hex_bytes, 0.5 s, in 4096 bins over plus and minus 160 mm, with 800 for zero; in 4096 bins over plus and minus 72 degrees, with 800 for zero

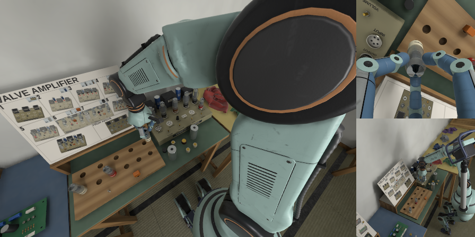R -148 451 302, 0 100 -1, -79 -1 -61, 23, tips 0 -19 145, 16 10 146, -18 11 145. Base. Camera 629, 0 77 64, 100 0 0

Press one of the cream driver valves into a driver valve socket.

75D22576D800800800F06800800800800800800800800800800800800
